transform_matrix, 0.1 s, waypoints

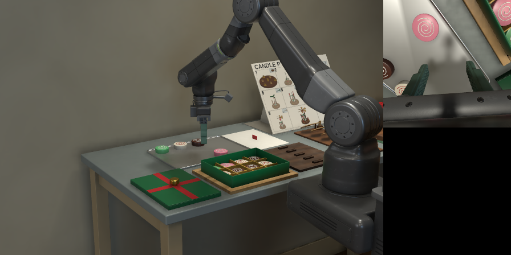R 648 143 83, -1 0 -100, -90 44 0, 62. Base. Camera -1036 982 685, 87 -41 -29, -43 -90 -1
matrix: -0.438 -0.899 -0.006 0.648 -0.899 0.438 -0.002 0.143 0.005 0.005 -1.000 0.083; gripper: 0.062
base: 0.000 0.000 0.000

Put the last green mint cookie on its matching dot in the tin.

matrix: -0.492 -0.870 0.001 0.691 -0.870 0.492 -0.001 0.177 0.000 -0.002 -1.000 0.083
base: -0.001 0.000 0.000
